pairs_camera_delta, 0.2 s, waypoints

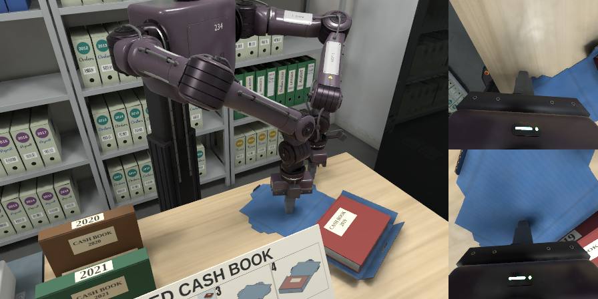R 193 177 970, 4 84 53, 100 -6 2, 0. L 294 88 1105, 4 84 54, 7 54 -84, 0. Base. Camera 693, -3 -84 -54

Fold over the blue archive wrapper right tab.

R: position x=-1 y=+2 z=+3 rotation rx=+0.3 ry=-0.2 rz=+0.1 | L: position x=-4 y=+3 z=-4 rotation rx=-0.1 ry=-0.1 rz=+0.1 | base forward=+0 left=+0 turn_left=+0.0
